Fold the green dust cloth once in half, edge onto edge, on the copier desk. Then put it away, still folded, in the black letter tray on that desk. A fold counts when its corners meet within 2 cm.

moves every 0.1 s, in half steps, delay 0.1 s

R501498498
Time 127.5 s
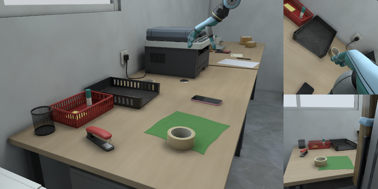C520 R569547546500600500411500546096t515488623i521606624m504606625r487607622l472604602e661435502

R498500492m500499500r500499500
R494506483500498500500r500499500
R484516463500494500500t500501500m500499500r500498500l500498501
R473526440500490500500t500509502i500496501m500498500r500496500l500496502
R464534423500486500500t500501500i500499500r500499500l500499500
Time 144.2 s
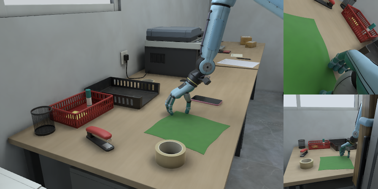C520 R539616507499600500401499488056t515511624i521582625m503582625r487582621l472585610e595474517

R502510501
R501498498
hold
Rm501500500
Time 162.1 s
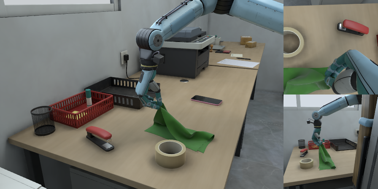C520 R513585460555582514421557479000t516544622i521556625m504555624r487552622l473554610e580493511

R535480532498496503500e534476536
R535482532500496504500e536478537
R532486528500496504500
R528488523
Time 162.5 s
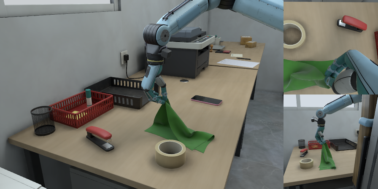C520 R518582465553584515420555477000t516544622i521556625m504555624r487552622l473554610e585489516

R519490516499498502500
hold
hold
hold
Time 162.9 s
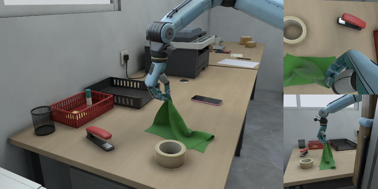C520 R520581467552584515420555476000t516544622i521556625m504555624r487552622l473554610e588488519

R503498499
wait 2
R501506498
R502514497
R502524497
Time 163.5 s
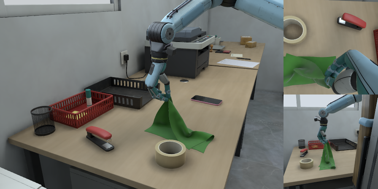C520 R520582467552584515420555476000t516544622i521556625m504555624r487552622l473554610e587488519

R505530496
R505534496
R503534495
R502532497e490520501
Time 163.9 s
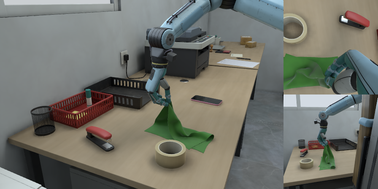C520 R520588466553584515420555476000t516544622i521556625m504555624r487552622l473554610e586490518

R502526497e492518502
R502516497e495514504
R502508497
hold
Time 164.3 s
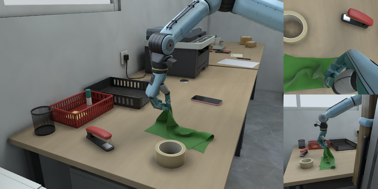C520 R520591466553584515420555476000t516544622i521556625m504555624r488552622l473554610e585493519

hold
R503498499
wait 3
R494504503501502498500
R483514509502504497500
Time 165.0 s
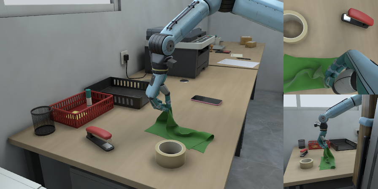C520 R520592466553584515420555476000t516544622i521556625m504555624r487552622l473554610e585493519

R470528515502508492500
R460538521503512488500
R452544523504514486500
R449546519504514486500
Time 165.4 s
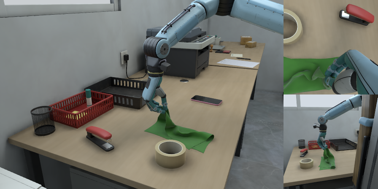C520 R516596468557581513421559481000t516544622i521556625m504555624r488552622l473554610e580500516

R449548516505514484500
R452548511503514483500e453578458
R452548507503514483500e453580454
R458548505502512485500e458578452
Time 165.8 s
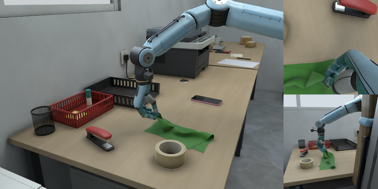C520 R507604471565575510426566488000t516544622i521556625m504555624r487552622l473554610e572511509

R466546503502508489500e469564459
R475542504e477550468
R482536503e486540480
R489532503t500506498
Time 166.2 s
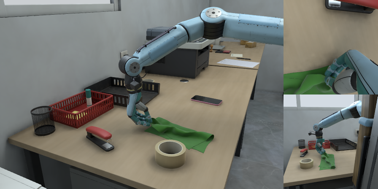C520 R502611472570571507430571492000t516544622i521556625m504555624r488552622l473554610e568521503

Rt500503499i500496499m500499500r500501500l499501500
R500506500t499496501i500499500m500502500r500504500l499505500
R502494501t499490502i500503500m500505501r500508500l499508500
R502492501t499492502i500502500m500503501r500505500l500505500
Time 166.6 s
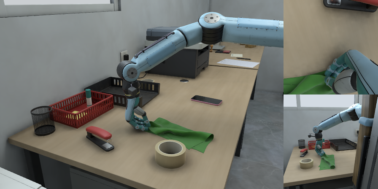C520 R501614472570571507430571492000t515542623i521556625m504556625r488554622l472556610e568523503

R502490501t500490502i500506501m500505501r500506500l501506500
R502490501t500496500i500502500m500501500r500502500l501502500
R503488499t500495500i500504500m500504500r500505500l500505500
R501488498t500500499i500500499m500501500r500501500l500501500
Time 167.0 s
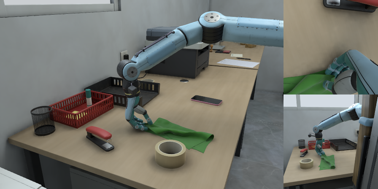C520 R501613472570571507430570492012t515533624i521560625m504560625r487560622l473563610e568522503

R498484499501500503500t500497500i500503500m500504500r500504500l500503500
R497478498499500509500t500499500m500502500r500501500
R493464500499500518500t500495501i500505501m500505500r500505500l500505500
R491454499497500526500t500498500i500502500m500502500r500502500l500502500
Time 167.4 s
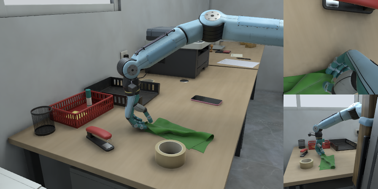C520 R500611472568573507428569492018t515531624i521563625m504564625r487564622l473566610e569519504

R488454500498500524500t500495500i500504500m500504500r500505500l500504500
R491462499498500520500t500496500i500504500m500504500r500504500l500504500
R494476499499500513500
hold
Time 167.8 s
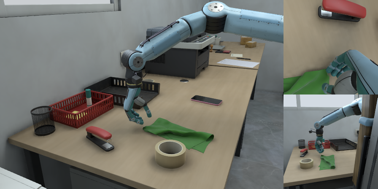C520 R498604472558581506419558491028t515525624i521568625m504569625r487569622l472571610e572511508

hold
hold
hold
R507496495499496502500m500499500r500499500e506502510
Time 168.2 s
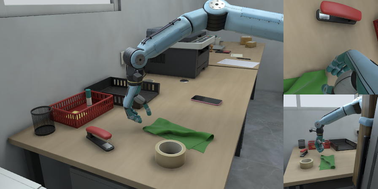C520 R498604472557582506419557491029t515525625i521569625m504570625r487570622l472572610e572510509

R517494491497492505500t500502500i500498500m500498500r500498500l500498500
R531492483496484511500
R544490477492476518500t500503500m500498500r500498500
R556488468491468523500i500499500r500497500l500497500
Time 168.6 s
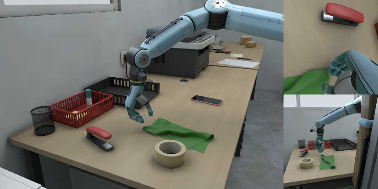C520 R501603470552585509417553484026t515527625i521567625m504568625r487568622l472570610e575508513

R563486463489462526500t501506498i500497499m500498499r500496500l500496500e546458552
R567486460488460528500t500503500i500497500m500497500r500497500e549462554
R569486461487460527500t500502500i500499500m500499500r500496500l500496500
R572486461486460529500t500504499i500498500m500499500
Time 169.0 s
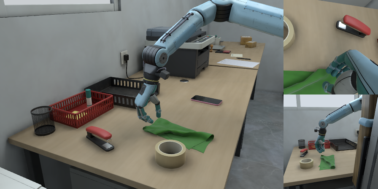C520 R510602464537592513416539463019t515531624i521565625m504565625r487564622l472566610e583501521

R572486461487460527500t500500501m500498500r500497500l500496499
R571492463487460527500t500503500i500496500m500495500r500497500e545482545
R571496463487458527500i500496500r500498500l500498500
R574508460483458525500t500501500i500501500m500499500
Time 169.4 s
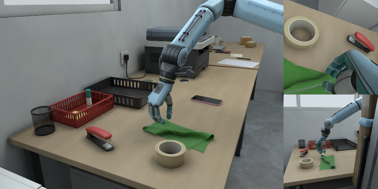C520 R522601458517598512423521439012t515533624i521561625m504561625r487560622l472562609e590497528

R578516458482458522500t500506498i500498499m500499499
R581528457480458518500t499500500i500499500m500499500e530534548
R578536458480458518500t500502500i500499500m500499500e526548547
R568542463482464515500t501504499i500498500m500498500e519560543
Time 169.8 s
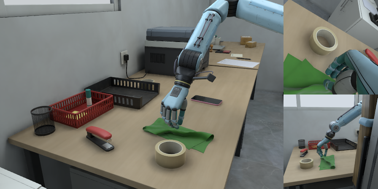C520 R533605452505600505436507423010t515535624i521560625m504560625r487560622l472562609e595500535

R554546471487472511500t501511497i500495499m500497499
R533546482491482507500t500498500i500500501m500499500
R518542490t499497501i500501500
R507528495t499493502i500502501m500501501
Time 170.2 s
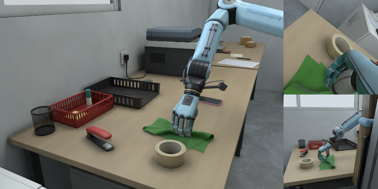C520 R539613448500600500446500416006t515538623i521559625m504559625r487560622l472562609e596509539

hold
Rt500498501
hold
hold
hold
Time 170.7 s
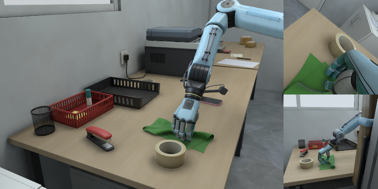C520 R539614448500600499447499415010t515535625i521559626m504559625r487560622l472562609e596511539

R501500498
R501504498
R501506498
R502508501
R502506501
R502506501
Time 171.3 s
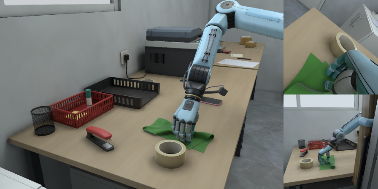C520 R539616448500600499447499415010t515535625i521559626m504559625r487560622l472562609e595512539

R501506498
R501508498
R501498498
Rm500501500
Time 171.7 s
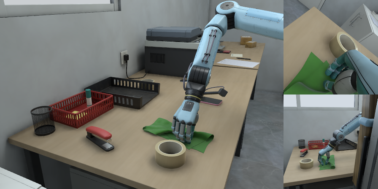C520 R539616448500600499447499415010t515534625i521559625m504559625r487560622l472562609e595512539

hold
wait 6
R502496501t501500499
R504496500
R510496494500492500500
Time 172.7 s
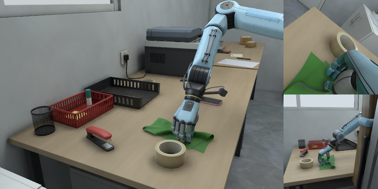C520 R539616448500600499447499415010t515535624i521559626m504560625r487560622l472562609e595512539

R518496490500484500500t500500501
R522498485500478500500
R523498484500476500500
R524498482500476500500
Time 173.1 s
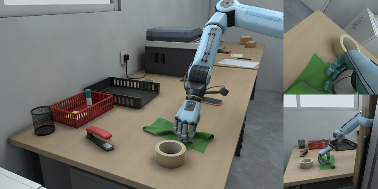C520 R542616447500600500454500411010t515534625i521559626m504560625r487560622l472562609e594509537

R524498482500476500500e497510501
R524498482500476500500e500522507
R524496482500476500500
R520490486
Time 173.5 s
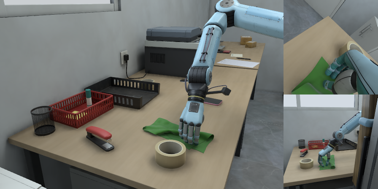C520 R545616444500600500466500406010t515535625i521559626m504560625r487560622l472562609e594511538

R511480493500490500500
R500468500
R491460507
R477450519
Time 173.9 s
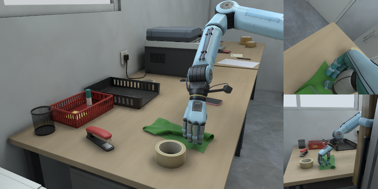C520 R547613443500600500472500404010t515535625i521559626m504560625r487560622l472562609e595512539

R464442530
R455438537
R455440537
R462450529e516516516
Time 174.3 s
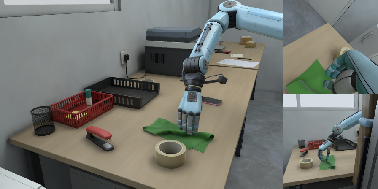C520 R540603448500600500472500404010t515535625i521559626m504560625r487560622l472562609e600512543

R473464522e512510512
R486478513
hold
hold
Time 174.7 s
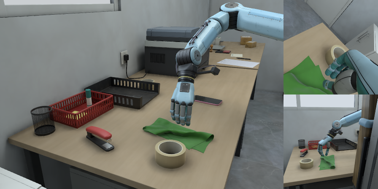C520 R537599451500600499472499404010t515535625i521559626m504560625r487560622l472562609e601513545

hold
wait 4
R499500497
hold
hold
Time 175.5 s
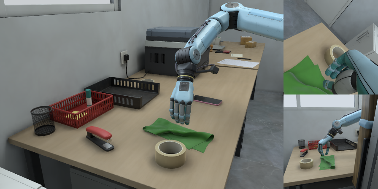C520 R536598451500600500472500404010t515535625i521559626m504560625r487560622l472562609e601513544

R501498498
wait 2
R504504498500504500500
R506512494500510500500
R508528491500520500500
R510542487500528500500
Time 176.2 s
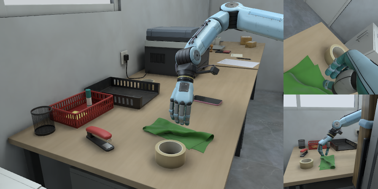C520 R537600451500600500469500405010t515535625i521559626m504560625r487560622l472562609e600511543

R512552484500534500500e466418443
R515554483500536500500e452392412
R514548487500528500500e457418424
R512540491499518502500e475476464
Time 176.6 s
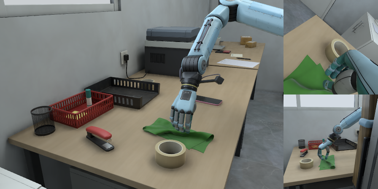C520 R538609448500600500450500413010t515535625i521559626m504560625r487560622l472562609e594498533

R509534496e490522501
R505530496500506500500e495542516
R501524498
R501516498500500500500
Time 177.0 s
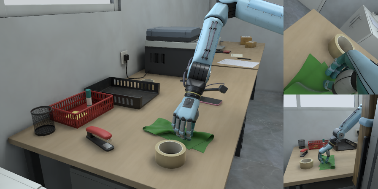C520 R539614448500600500447500415010t515535625i521559626m504560625r487560622l472562609e592502533

R506508497500496500500
R511502493500490500500
R515500490500486500500e487472474
R516498488500486500500e489472475
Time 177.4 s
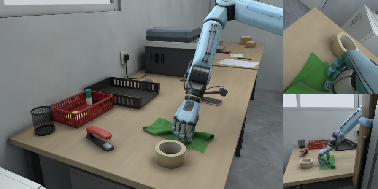C520 R540616447500600500450500413010t515535625i521559626m504560625r487560622l472562609e591500531

R511498493500490500500e492482482
Re494492487
hold
hold
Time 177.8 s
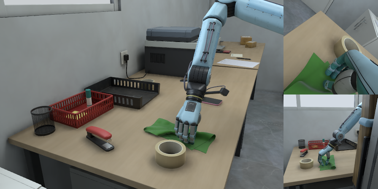C520 R542616446500600500454500411010t515535625i521559626m504560625r487560622l472562609e590498529

hold
hold
Re501510505
hold
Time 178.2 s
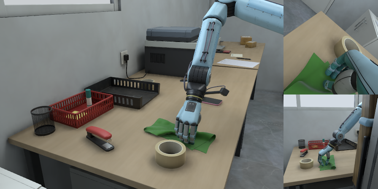C520 R542616446500600500454500411010t515535625i521559626m504560625r487560622l472562609e590498529

R505498496500496500500
R509498493499492502500
R512498491499490502500
R514498492500488500500
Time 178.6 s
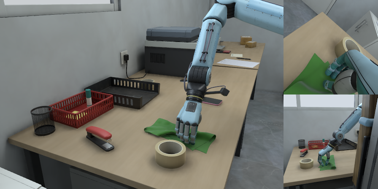C520 R542616445500600499457499410010t515535625i521559626m504560625r487560622l472562609e591500530

R511498493
hold
hold
hold
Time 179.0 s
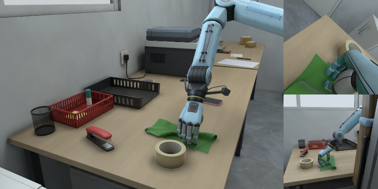C520 R544616445500600499460499408010t515535625i521559626m504560625r487560622l472562609e591503532

hold
R506498497500496500500
R513498494500490500500
R517498491500486500500
R518498490500486500500
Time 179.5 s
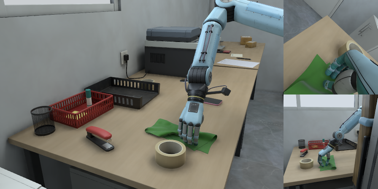C520 R545616444500600499463500407010t515535625i521559626m504560625r487560622l472562609e592506534

R514498492500490500500
hold
hold
hold
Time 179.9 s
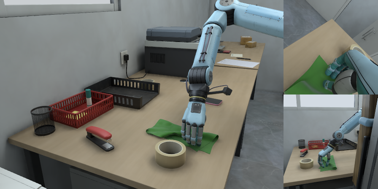C520 R547616443500600499468499405010t515535625i521559626m504560625r487560622l472562609e593508536

R501498498
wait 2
R506498497500498500500
R513498494500496500500
R518498492500494500500
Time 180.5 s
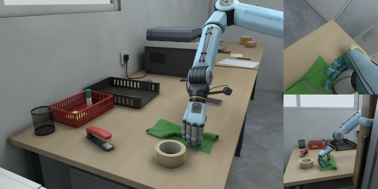C520 R548616443500600499469499405010t515535625i521559626m504560625r487560622l472562609e593508536

R521498492500494500500
hold
hold
hold
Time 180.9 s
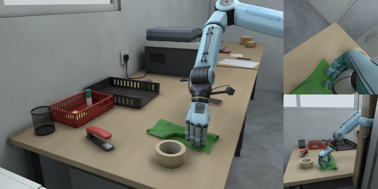C520 R550616442500600499471499404010t515535625i521559626m504560625r487560622l472562609e593508536

hold
R497494501
R493490505
R481490512502506501500
R472492516502512501500
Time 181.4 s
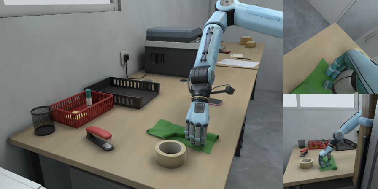C520 R548615443500600499471499404010t515535625i521559626m504560625r487560622l472562609e593508537

R467494518500516500500
R469498517499516502500
R479504513
R490506506
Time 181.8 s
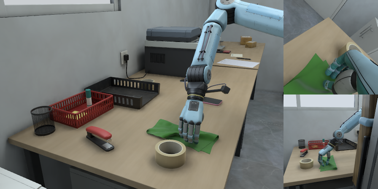C520 R543615446500600499463499407010t515535625i521559626m504560625r487560622l472562609e593506535

R503506499500500500500
R513502494500498500500
R518500492500494500500e502502504
R522498490500494500500e502504504
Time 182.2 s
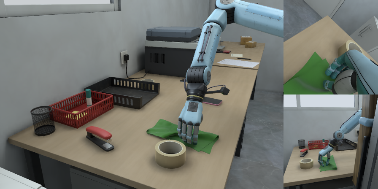C520 R545616445500600499464499407010t515535625i521559626m504560625r487560622l472562609e593506535

R522498490500492500500
R522498490500492500500
R522498490500492500500
R523498488500492500500
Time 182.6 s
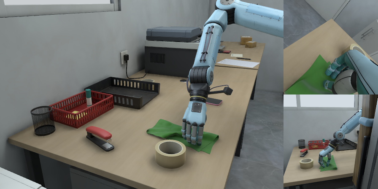C520 R548616444500600499468499405010t515535625i521559626m504560625r487560622l472562609e593507536

R523498488500492500500
R522498490
R516498493500496500500
R510498494
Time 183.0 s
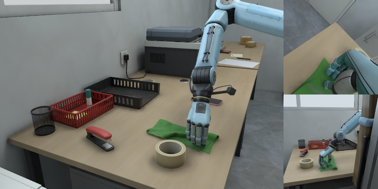C520 R551616442500600499471499404010t515535625i521559626m504560625r487560622l472562609e593506535

hold
hold
hold
R503488499
R502476501502498501500t500499500i500501500r500501500l500501500
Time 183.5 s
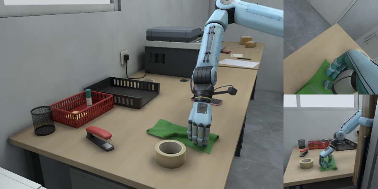C520 R551616442500600499471499404010t515535625i521559626m504560625r487560622l472562609e593506535

R498468503502496501500m500501500
R496468507500490500500
R493474512500480500500t500496500i500504500m500504500r500504500l500504500
R491478516500470500500t500499500i500501500m500501500r500501500l500501500
